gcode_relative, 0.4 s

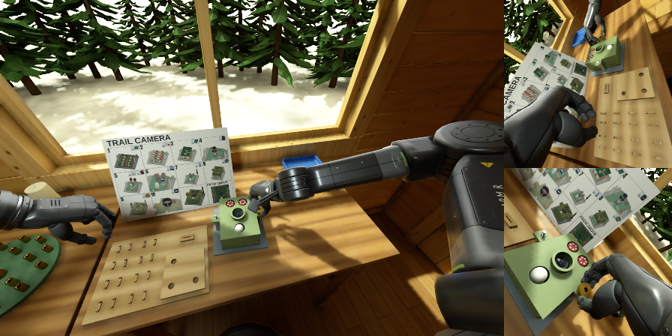R 432 -125 87, -1 1 -100, 93 36 -1, 20, tips 16 28 124, 24 64 125, 6 63 125, -10 43 56, -22 42 51. L 379 288 172, 0 1 -100, -51 86 1, 13, tips 15 -33 125, 24 -61 126, 7 -61 126, -10 -41 66, -22 -39 59. Base. Camera 96 -19 565, 74 -17 -65, -22 -98 1

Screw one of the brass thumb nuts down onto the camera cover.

T1 G91 G1 X0.2 Y0.7 Z-0.1 A-0.3 B0.0 C-47.9 S5.4
T2 G91 G1 X-0.4 Y0.8 Z-0.1 A0.0 B0.0 C0.0 S12.2
